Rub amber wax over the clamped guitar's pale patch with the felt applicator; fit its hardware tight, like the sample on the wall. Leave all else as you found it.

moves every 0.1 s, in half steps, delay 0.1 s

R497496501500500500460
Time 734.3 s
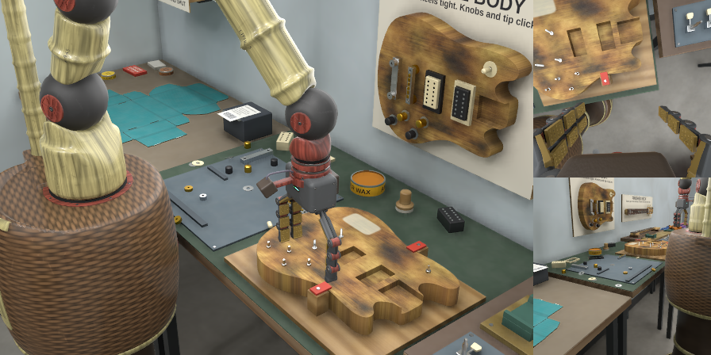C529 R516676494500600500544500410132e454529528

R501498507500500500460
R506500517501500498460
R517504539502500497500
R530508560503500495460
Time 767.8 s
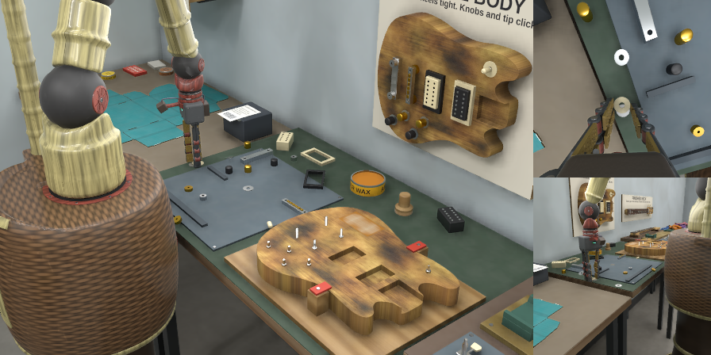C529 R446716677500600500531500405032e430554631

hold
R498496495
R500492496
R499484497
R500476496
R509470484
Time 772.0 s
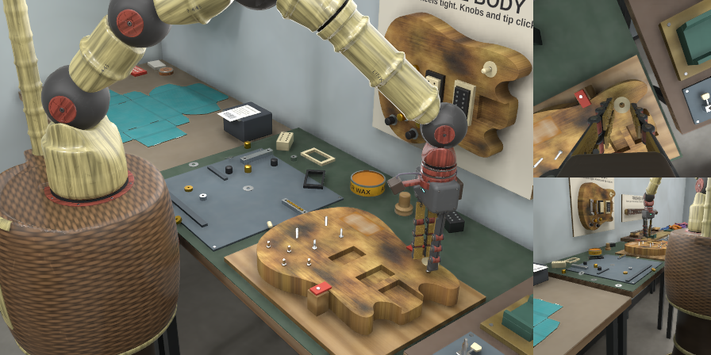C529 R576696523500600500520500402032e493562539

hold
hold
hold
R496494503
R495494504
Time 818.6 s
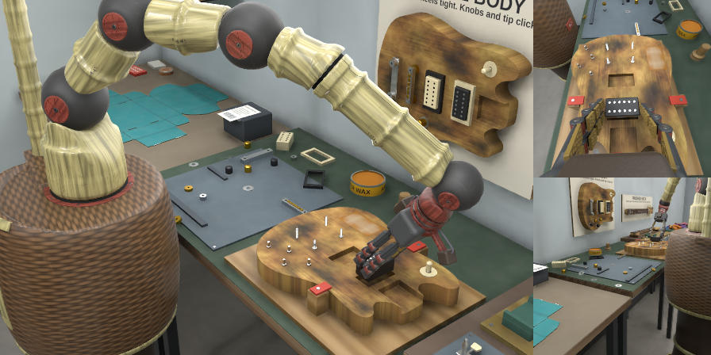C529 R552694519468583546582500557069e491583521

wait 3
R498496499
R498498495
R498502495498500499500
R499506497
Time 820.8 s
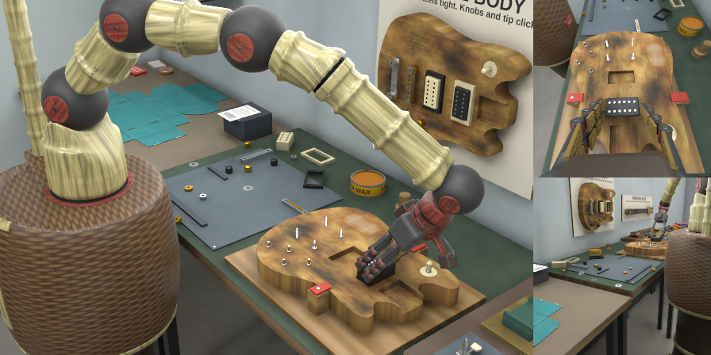C529 R553696518468583546582500557069e491584521

R496492503
R494492503
hold
R497494501500502500500
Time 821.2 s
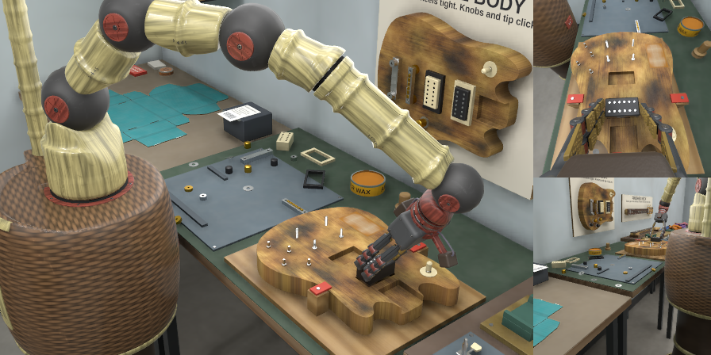C529 R552696519468583546582500557069e491583521

hold
R497496501
hold
R497500501
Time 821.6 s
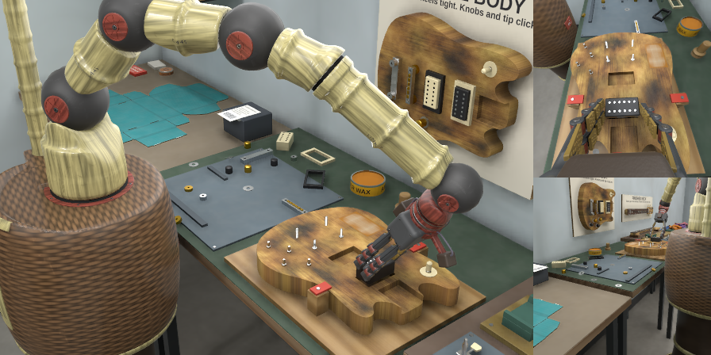C529 R552695519468583546582500557069e491583521

R497504501
R497506501
R497508501
R497512501
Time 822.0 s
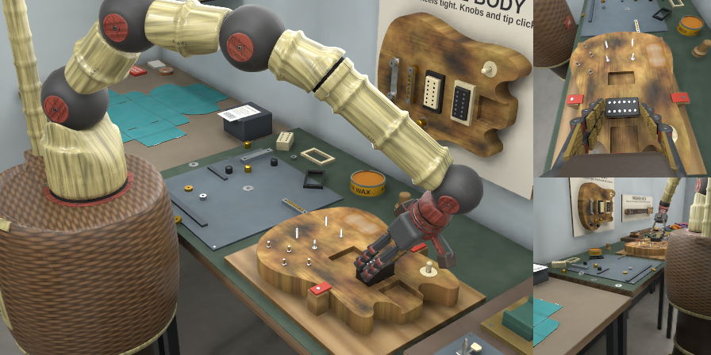C529 R552696519468583546582501557069e491584521

R497496501
hold
hold
hold
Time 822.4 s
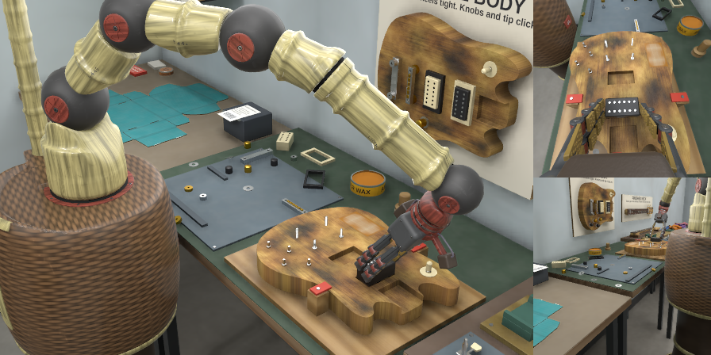C529 R553696519468583546582500557069e491584521

hold
hold
hold
hold
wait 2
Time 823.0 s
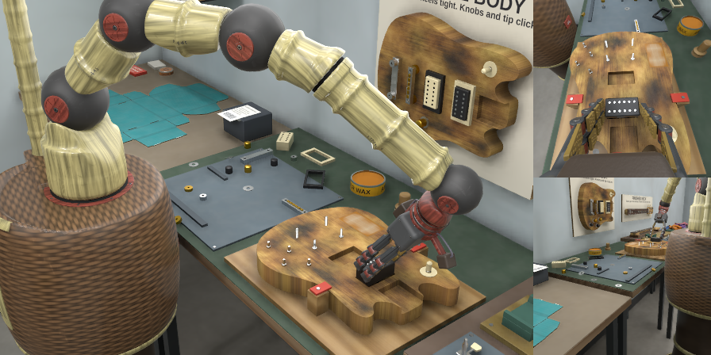C529 R552696519468583546582500557069e491583521

R497496501
R497498501
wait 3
R497498501
R497502501
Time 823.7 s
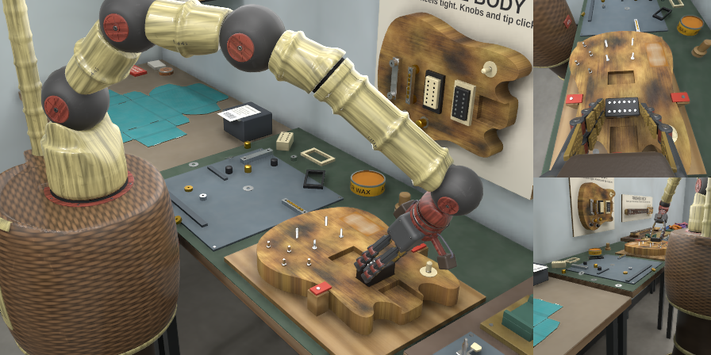C529 R553697519468583546582500557069e491584521

R497504501
R497506501
R497506501
R497506501
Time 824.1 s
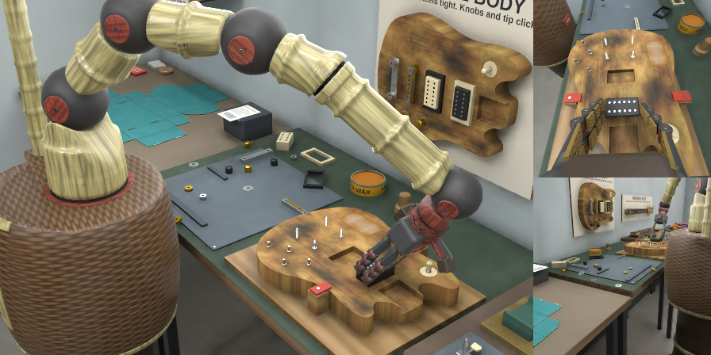C529 R553699519468583546582500557069e492585521

R497502501
hold
hold
R497498501500500500510
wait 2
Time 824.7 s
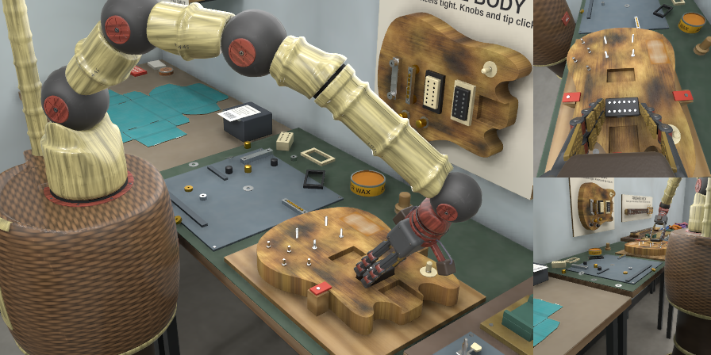C529 R553700519468583546582500557069e492586520

hold
hold
hold
hold
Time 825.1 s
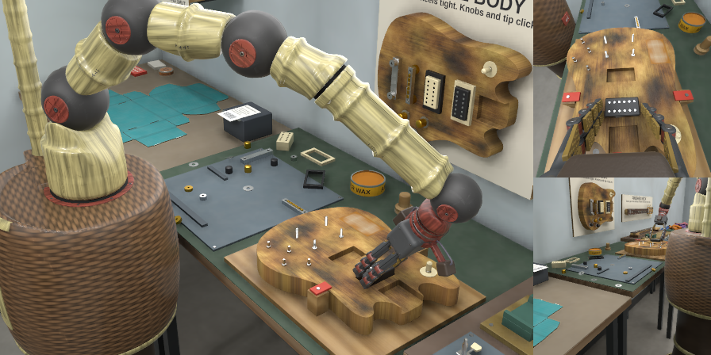C529 R553700519468583546582500557079e492586520

hold
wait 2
R498492499
R500486496
R505476491
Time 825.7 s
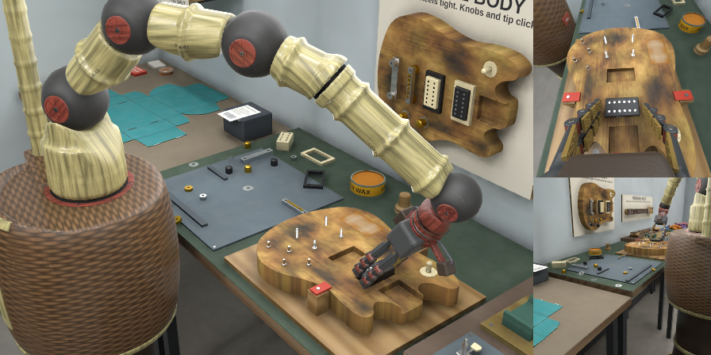C529 R553700519468583546582500557080e492586520

R507470488
R508466493497502501500
R507464504495508504486
R500468532488520509500
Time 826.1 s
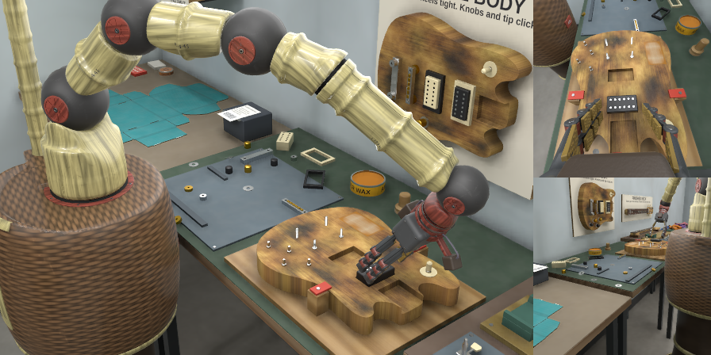C529 R555694516468583546583501556080e492584520

R493476562482532513500
R486482595475542516500
R481486616471552518500
R478492625471558518500
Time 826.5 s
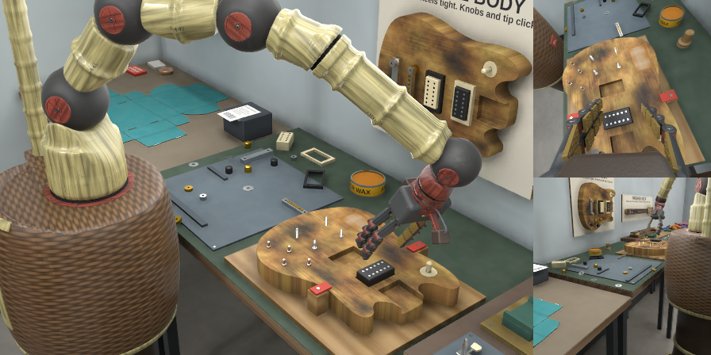C529 R554690529470586542592515535074e489575528

R478494625471558518500
R478496625474560518500
R481498624475560516500
R478502625474562513500
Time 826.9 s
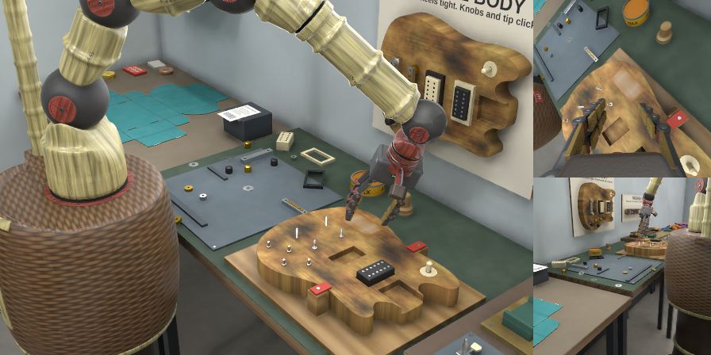C529 R551689553474590536595529494066e483564544

R480506626474562513500
R478510625477562512500
R481516624478562511500
R479518623479564509500
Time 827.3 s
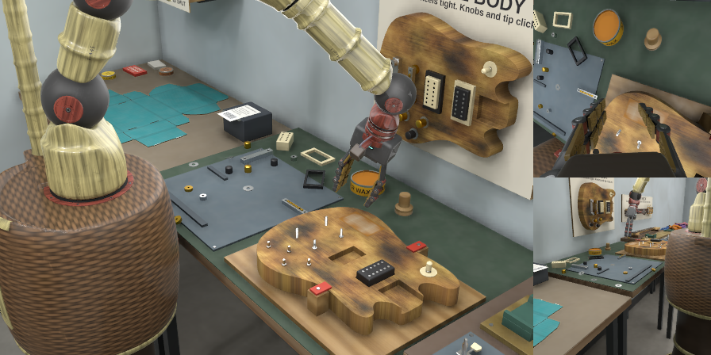C529 R547691584480594527574533442066e479559560

R479518623480564507500
R479516623480564507500
R481516624483564506500
R483518625484566505500
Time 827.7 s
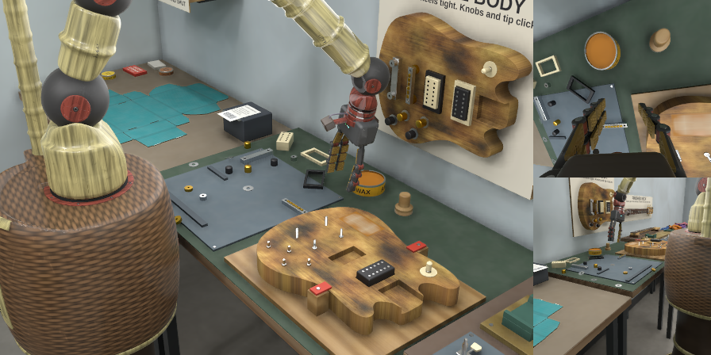C529 R543695611485597520536524410066e477559576

R481518624483566502500
R479518623484566500500
R482516623487566499500
R482516623487566499500
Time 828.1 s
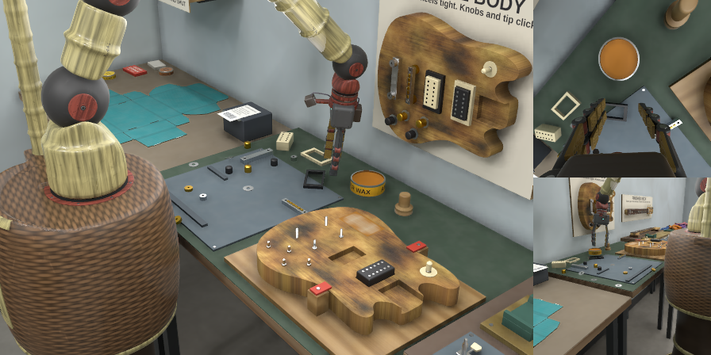C529 R540699635490599513494512401066e475562593

R483516621488566498500
R482518618489564496500
R481518611491562495500
R485518592494552494500
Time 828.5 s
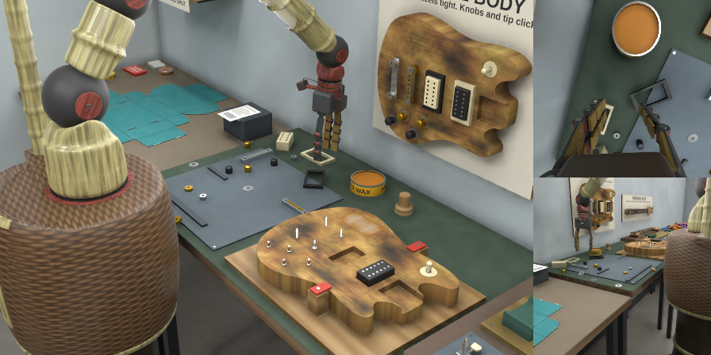C529 R536704665496600504443501418066e473570611

R488516567496538495500
R495510538499524497500
R497506514501512498500
R499500502
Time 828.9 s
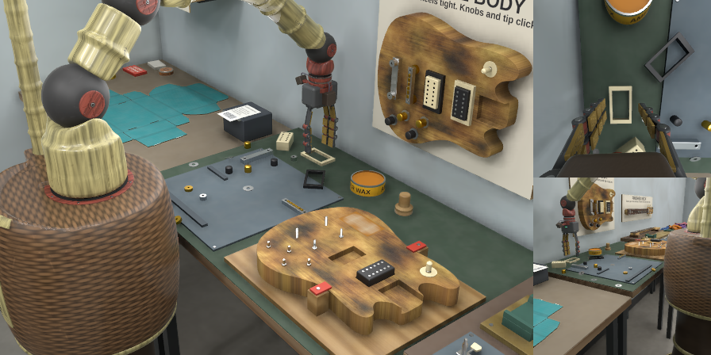C529 R534709681499600500421499438066e472578621

hold
hold
hold
hold
hold
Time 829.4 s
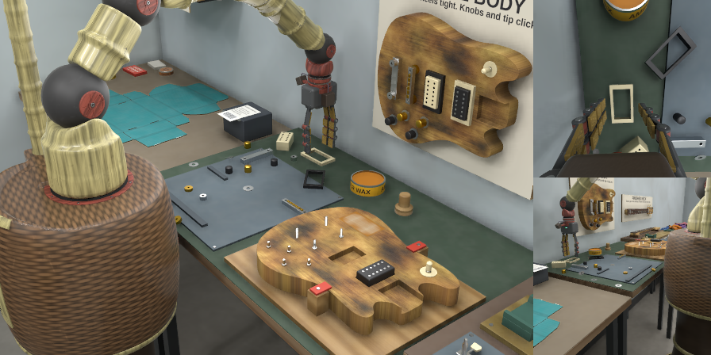C529 R534709682500600500420500440066e472578622

R500496496
R501496494
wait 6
R498498499
R498502499
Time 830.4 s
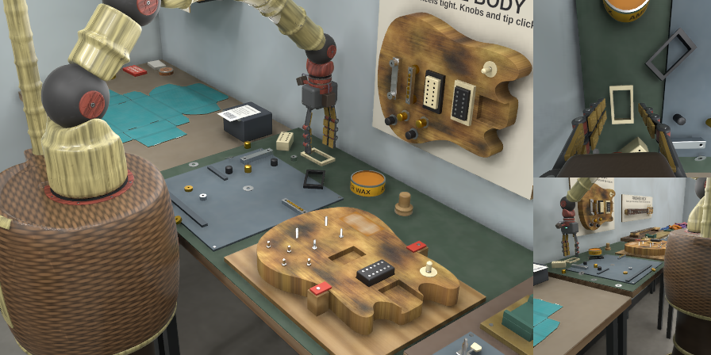C529 R534709682500600500420500440066e472578622

R497508498
R496512500
R497516501
R497518501
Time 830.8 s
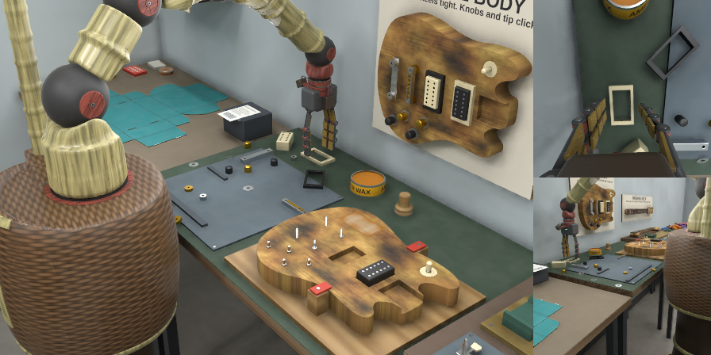C529 R534712682500600500420500440066e472580622

R498516499
R499508497
R499500497
hold
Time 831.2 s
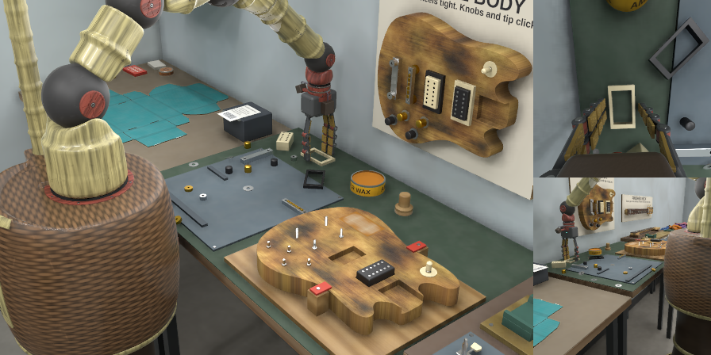C529 R534716683500600500420500440066e473582623

R497496496498502499460
R499496497498500499460
R499496497500500500460
hold
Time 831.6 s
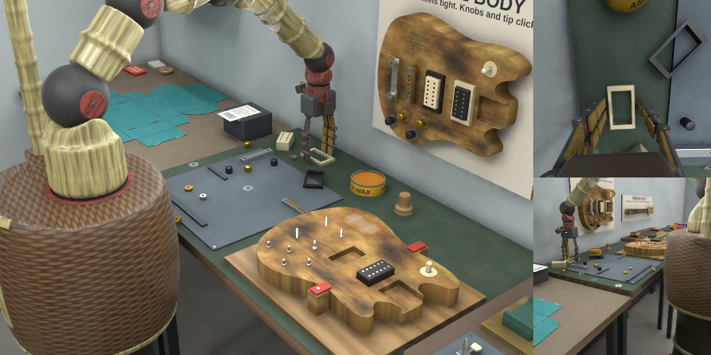C529 R533716683500600499420500440066e473583624

hold
R499496497500500500460
R499496497500500500460
R499496497500500500490
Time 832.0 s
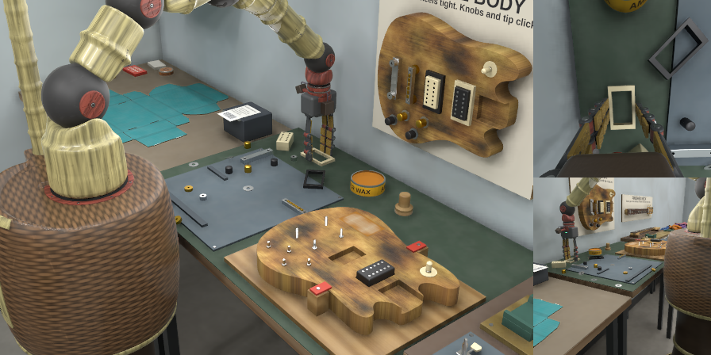C529 R534716682500600500420500440051e473583623

R499496497500500500490
R499496497501500498490
hold
R497496496500500500500
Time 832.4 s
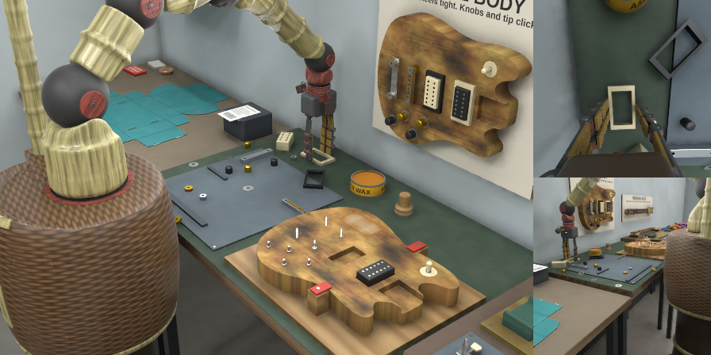C529 R534716682500600500420500440051e473583623

hold
hold
hold
hold
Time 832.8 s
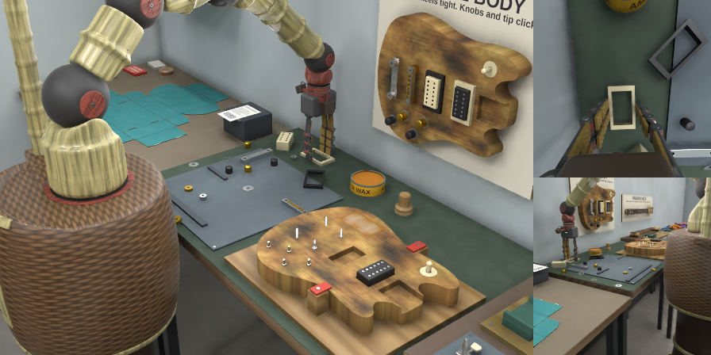C529 R533716682500600500420500440051e473583623

R498494499
R498488499
R499480497
R499472493
R501468478500494500500
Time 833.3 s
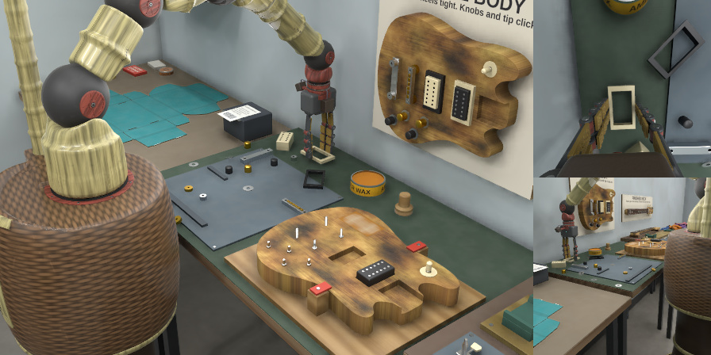C529 R533713682500600500420500440051e472581623

R505466459500488500500
R509468431502482501500
R509472406499476502500
R512474385499470502500
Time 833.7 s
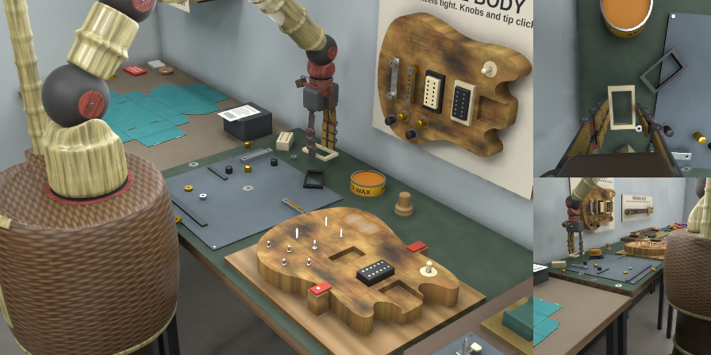C529 R535708674501600500425501434051e472574617

R514474377499466502500
R514474373500466500500
R514476373498466499500
R514476373497466501500
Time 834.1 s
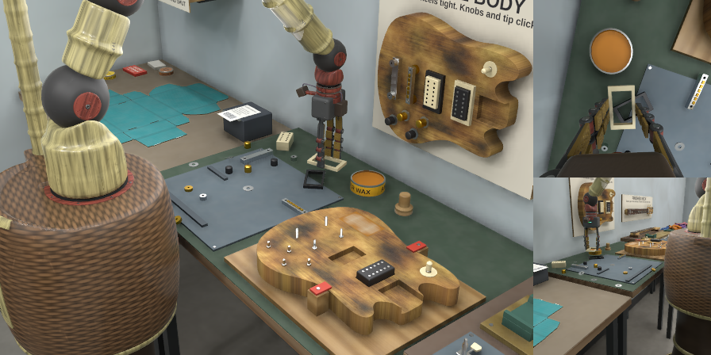C529 R538702645500600501446501416051e472563603

R514476373497466501500
R515474371497466501500
R513476370497464501500
R514476373497464501500
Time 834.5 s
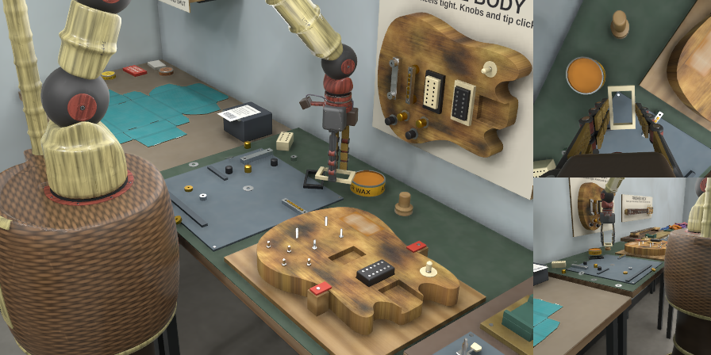C529 R540698618500600501469501405051e472555588

R516476374498466499500
R517476372498466499500
R515478371498466499500
R515482371497466501500
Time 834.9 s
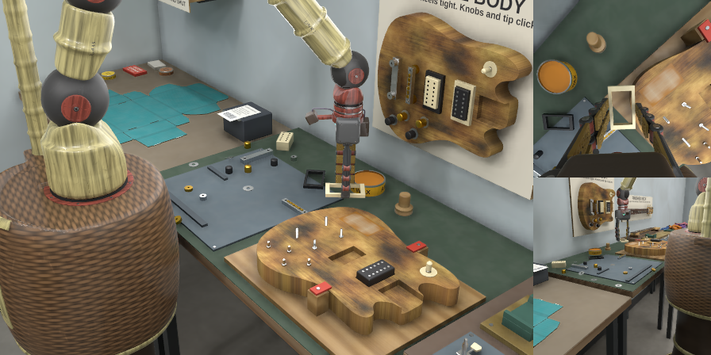C529 R543694594500600501492501400051e471550574

R516486374497466501500
R516492374497464501500
R515496371498464499500
R515498371498466499500
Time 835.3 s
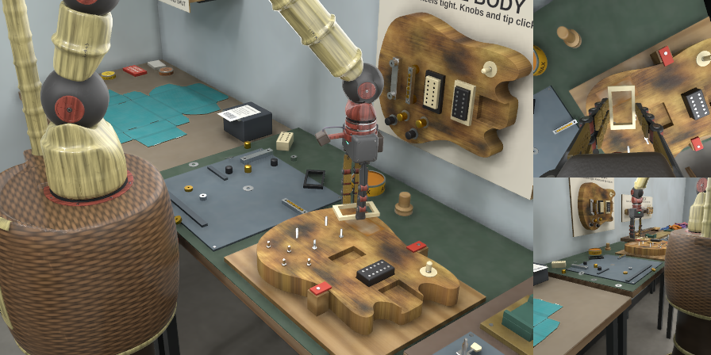C529 R546691563500600501521501402051e471548561

R516500374498466499500
R515504375498466499500
R514506382497468501500
R511508403497472501500
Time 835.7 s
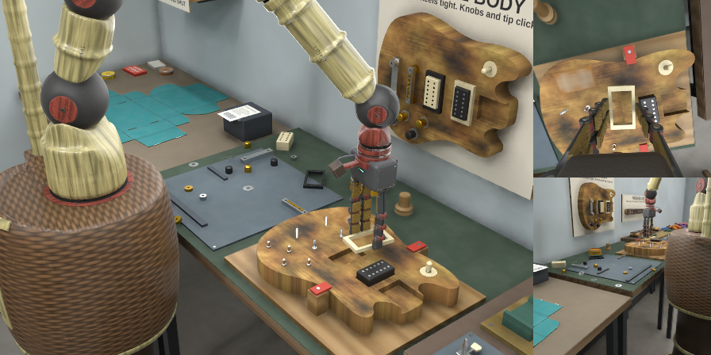C529 R549692535500600501545501411051e474550547

R509508427498480499500
R506508457498488499500
R501504482498494499500
R498500495
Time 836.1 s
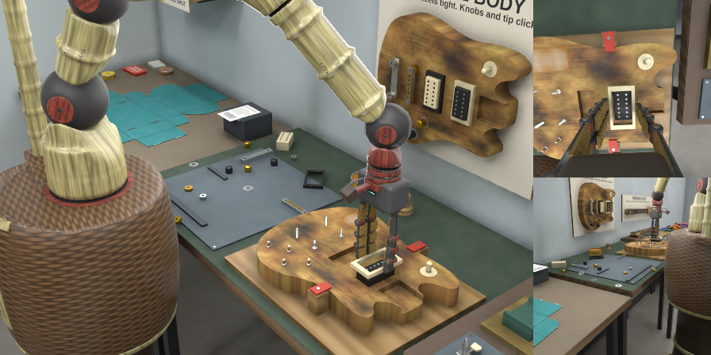C529 R551695521499600501557501418051e476553539

hold
hold
hold
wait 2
R497496505
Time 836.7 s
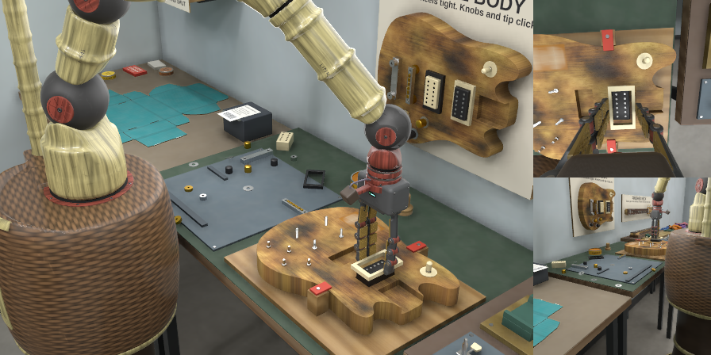C529 R551695521500600500557500418051e477554538

Re493514505
hold
R496496503
hold
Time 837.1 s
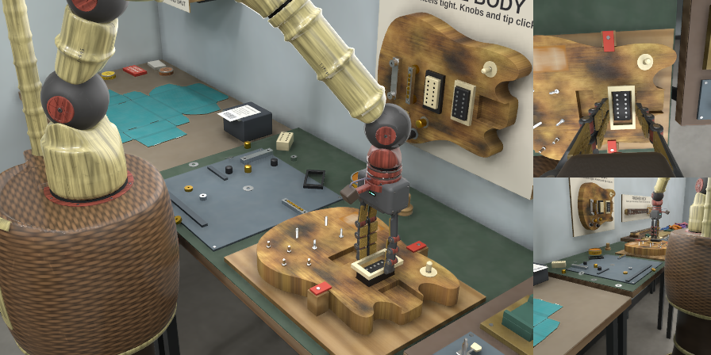C529 R551695522500600500557500418051e476554539

R497498501
hold
hold
hold
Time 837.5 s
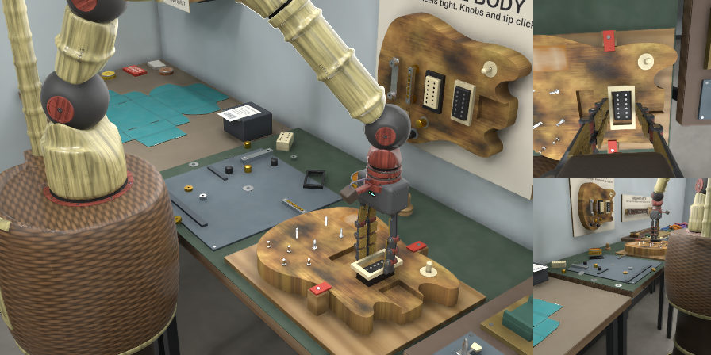C529 R551695522500600500557500418051e476554539

hold
R497498501
R496500500
R496504500498500499500
R496506500
R497506501
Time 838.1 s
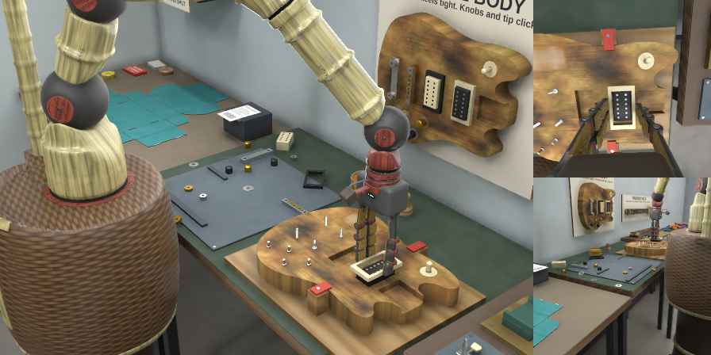C529 R551696521500600500557500418051e476555539

R497506501
R497506501
R497506501
R497506501
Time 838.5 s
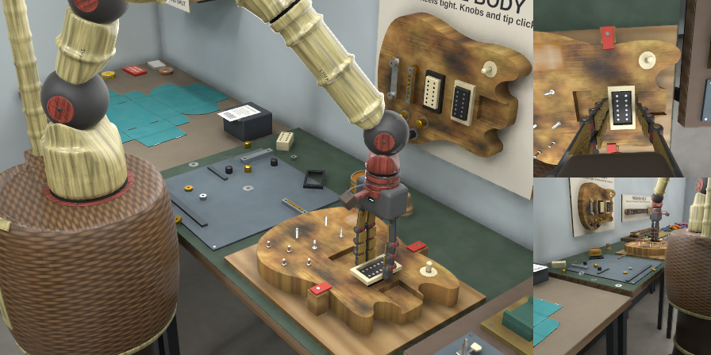C529 R551698521500600500557500418051e477556539

R497504501
R497504501
R497504501
R497504501
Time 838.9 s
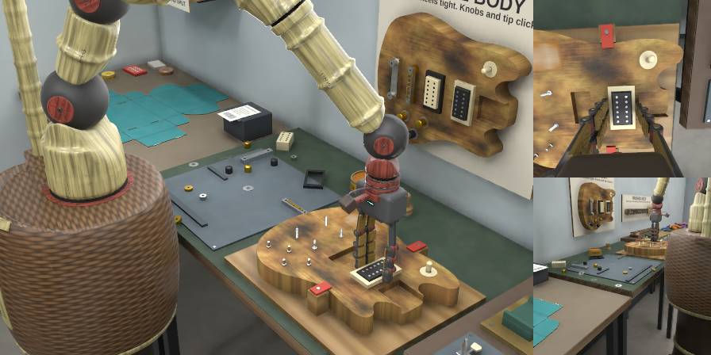C529 R551700521500600500557500418051e478557539

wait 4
R497498501500500500510
hold
hold
hold
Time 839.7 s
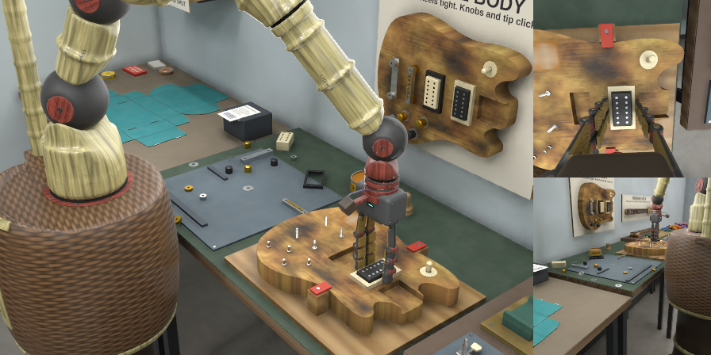C529 R551701521501600500557499418051e478557539

hold
hold
hold
hold
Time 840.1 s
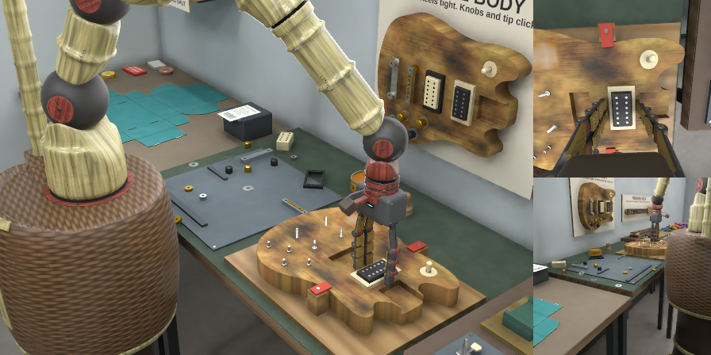C529 R551701521500600500557500418061e478557539

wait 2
R497492501
R497486501
R497478501
R494472503500500500475
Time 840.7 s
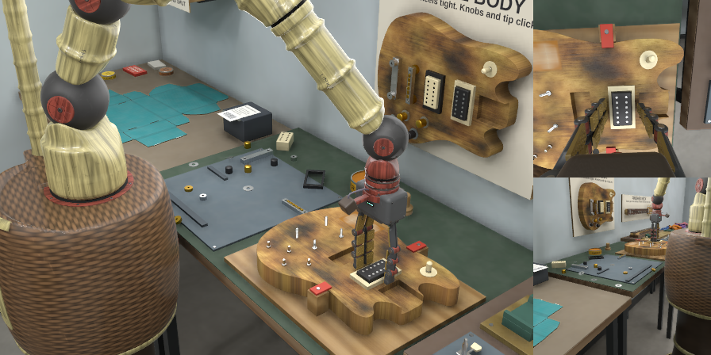C529 R551700521500600500557500418061e478557539

R482468515500496500500
R469470531500492500500
R450474552500486500500
R432480572502480501500
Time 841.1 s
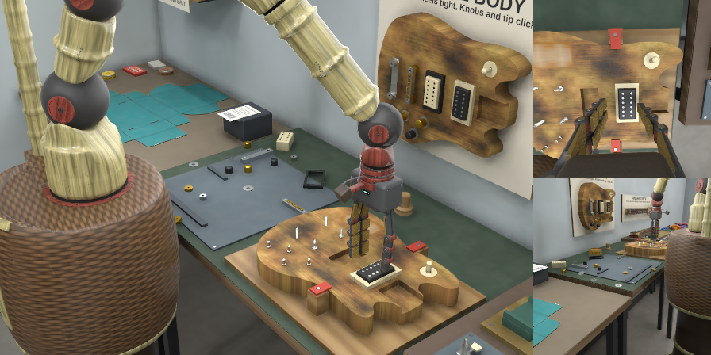C529 R548694525501600500559499419061e473552541

R420486586500476500500
R413490591500476500500
R409492593502474501500
R409494593501474503500
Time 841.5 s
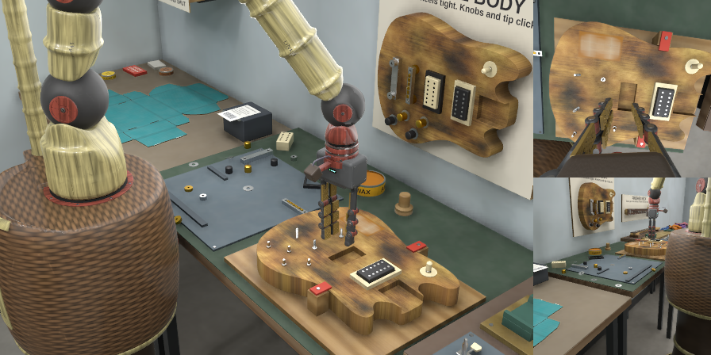C529 R534692540501600499570499429038e462543550

R411496594501474503500
R411500594502474501500
R411504594502474501500
R409508593503474502500
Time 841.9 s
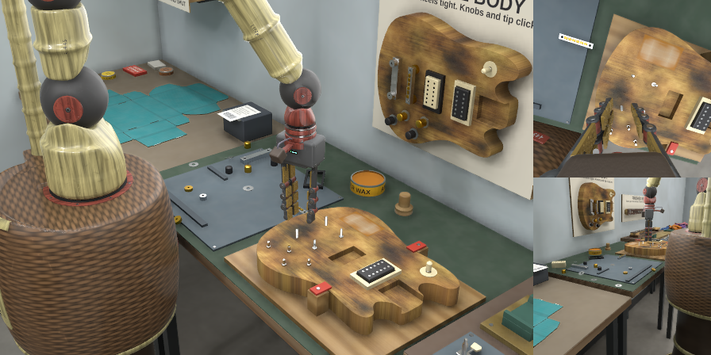C529 R516691560501600499583499444036e451538559

R411512594503474502500
R412516593502474501500
R412520593502474501500
R412520593503474502500
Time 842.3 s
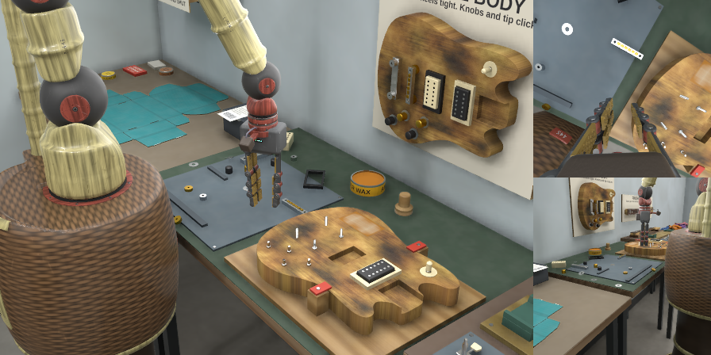C529 R494695584501600499593498463036e442536568

R411522590503474504500
R413522591503474504500
R413520591503474502500
R413520594503474502500
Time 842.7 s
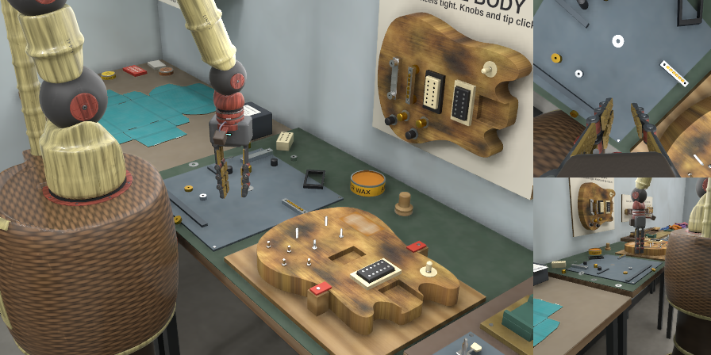C529 R475700604501600499598499482036e437537578

R412522593503474502500
R415522590503476502500
R423518581503478502500
R434514569503480504500
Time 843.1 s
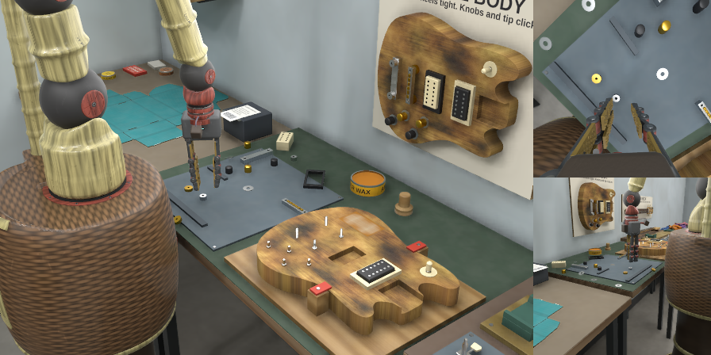C529 R459704622502600499600498498036e430540591

R454508550503486504500
R472504530503492502500
R488500514
hold
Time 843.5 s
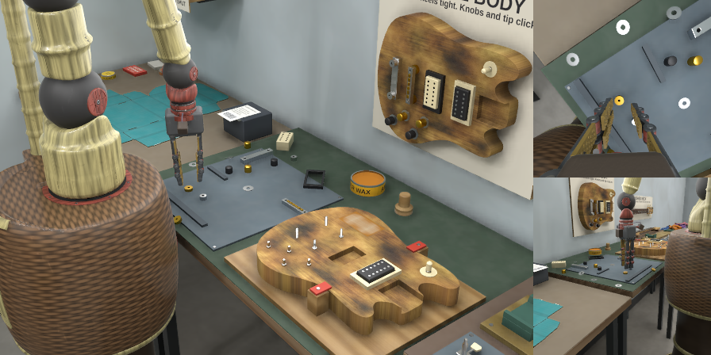C529 R447707636501600500599499511036e426542599

hold
hold
hold
hold
